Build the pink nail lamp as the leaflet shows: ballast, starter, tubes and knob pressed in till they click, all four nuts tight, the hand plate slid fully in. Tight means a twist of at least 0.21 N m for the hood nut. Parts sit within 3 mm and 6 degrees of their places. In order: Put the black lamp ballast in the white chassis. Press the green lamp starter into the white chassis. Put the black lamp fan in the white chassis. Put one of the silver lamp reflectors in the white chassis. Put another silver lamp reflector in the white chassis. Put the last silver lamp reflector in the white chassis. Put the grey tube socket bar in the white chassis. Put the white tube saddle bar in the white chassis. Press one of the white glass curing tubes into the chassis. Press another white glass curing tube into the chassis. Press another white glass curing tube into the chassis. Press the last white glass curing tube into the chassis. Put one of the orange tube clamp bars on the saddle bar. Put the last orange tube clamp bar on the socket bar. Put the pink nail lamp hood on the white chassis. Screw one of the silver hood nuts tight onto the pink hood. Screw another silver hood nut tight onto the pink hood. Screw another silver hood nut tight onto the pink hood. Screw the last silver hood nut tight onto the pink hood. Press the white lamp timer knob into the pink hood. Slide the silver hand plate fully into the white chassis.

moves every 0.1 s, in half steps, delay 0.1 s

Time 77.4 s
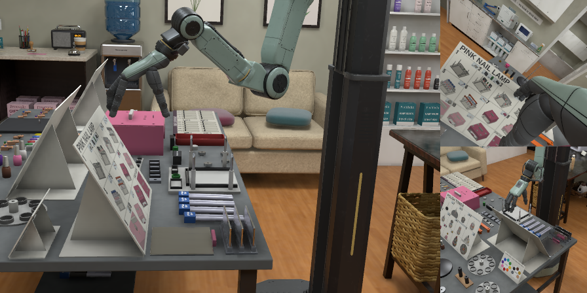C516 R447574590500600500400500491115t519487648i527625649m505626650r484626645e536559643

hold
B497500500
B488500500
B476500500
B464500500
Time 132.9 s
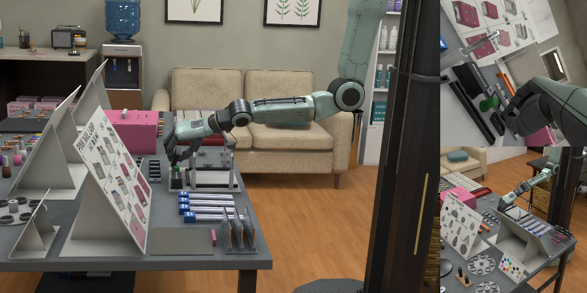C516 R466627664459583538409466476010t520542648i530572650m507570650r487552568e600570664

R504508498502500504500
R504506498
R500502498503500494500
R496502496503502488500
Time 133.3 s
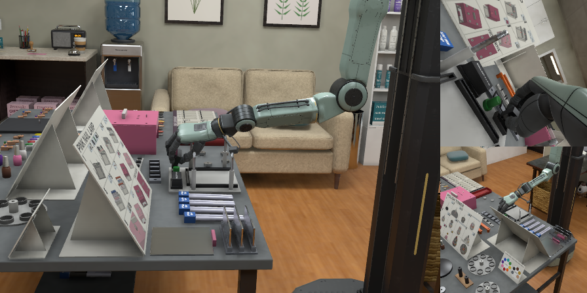C516 R467629663457582538410465475010t520542648i531571650m507570650r487552568e602570664

R493500493499502486500
R490502495496502482500
R490500501490502483500
R493502505485500487500
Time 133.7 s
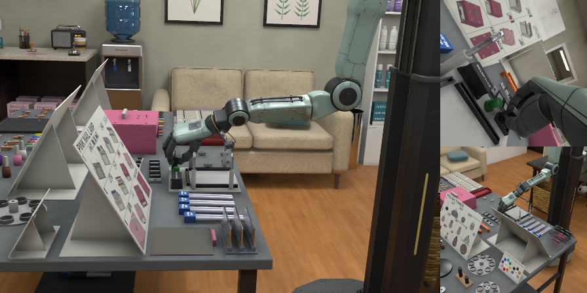C516 R466629662468587537406475477010t520542648i531571650m507570650r487552568e597570663

R495504508487500493500
R499506508490500495500
R500510504
R500512502
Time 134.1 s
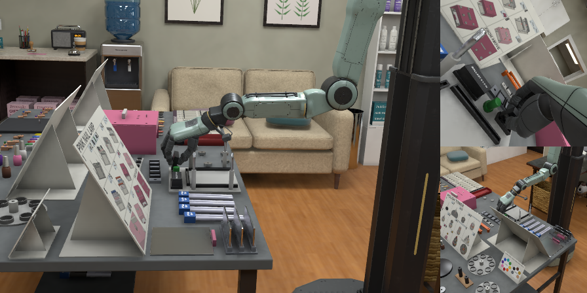C516 R465630663473592529405478479010t520542648i531571650m507570650r487552568e594569664

hold
hold
hold
hold
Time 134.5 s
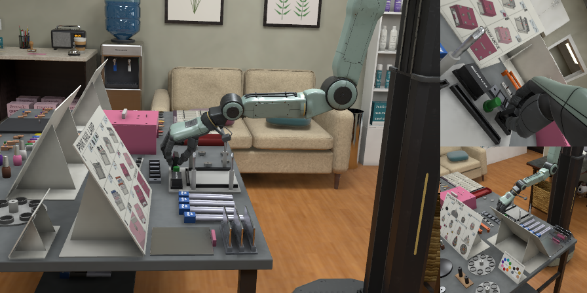C516 R465630663472592529405478479010t519541648i530571650m507570650r487552568e593569664

hold
R502500500
R502490500
R500484500504500502500
R502484500508500505500
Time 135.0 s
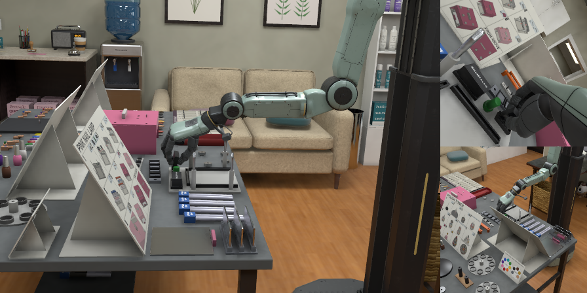C516 R465629663473592529405479479010t520541648i531571650m507570650r487552568e594570664

R504490500510500505500
R502494498511500507500
R500496496511500507500
R500498498508500505500
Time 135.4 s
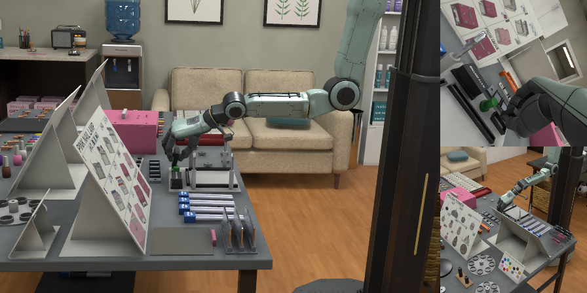C516 R466627664469588536406476477010t520541648i531571650m507570650r487552568e596570663

hold
hold
hold
hold
hold
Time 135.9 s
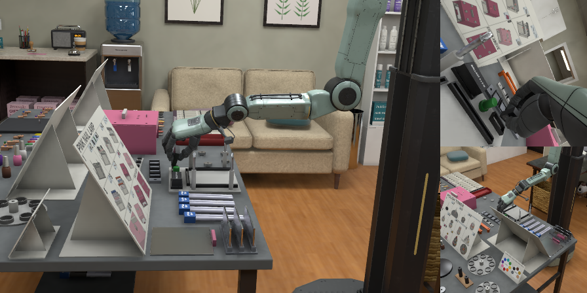C516 R465626664467586538406475476010t520541648i531571650m507570650r487552568e597570663

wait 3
R500500500498500498500
R500500500496500496500
R500500500494500495500
R500500500495502493500
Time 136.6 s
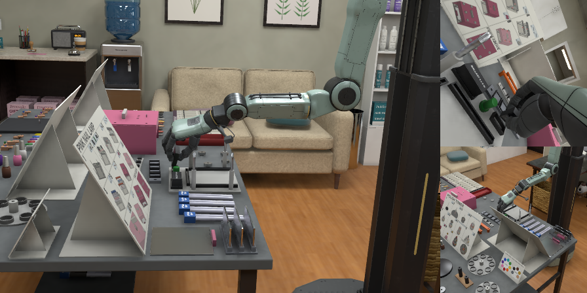C516 R466627664469587537406476476010t520541648i531571650m507570650r487552568e596570663

R500500500496502496500
R498500500498500498500
R500500502498500498500
hold
